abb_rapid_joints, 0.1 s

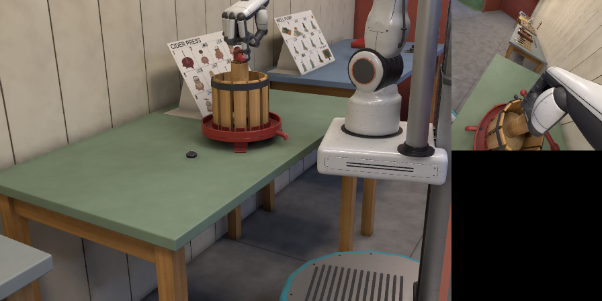R joints 27 -14 122 -107 -92 108, 429 -3 1030, 2 12 -99, 49 86 12, 0, tips 30 63 114, 24 68 177, 9 62 106, -14 57 94, -32 55 85. Torso joints 420. Base. Camera -25 1487 1302, 31 -89 -34, -95 -32 -3
MoveAbsJ [26.9,-13.9,122.1,-107.2,-91.9,107.8], vmax, fine, tool0;
g_MoveTo 0.0;
Set_thumb [29.6,62.7,113.8];
Set_index [24.5,67.5,176.7];
Set_middle [8.6,61.6,105.8];
Set_ring [-14.3,56.8,94.2];
Set_little [-31.8,55.1,85.0];
Set_torso [420.5];
Set_base [0.0,0.0,0.0];

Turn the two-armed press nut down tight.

MoveAbsJ [23.4,-9.3,118.2,-107.3,-88.2,108.1], vmax, fine, tool0;
Set_thumb [30.1,62.8,114.1];
Set_index [23.9,69.6,177.4];
Set_middle [8.6,61.6,105.7];
Set_ring [-14.3,56.8,94.1];
Set_little [-31.9,55.3,85.2];
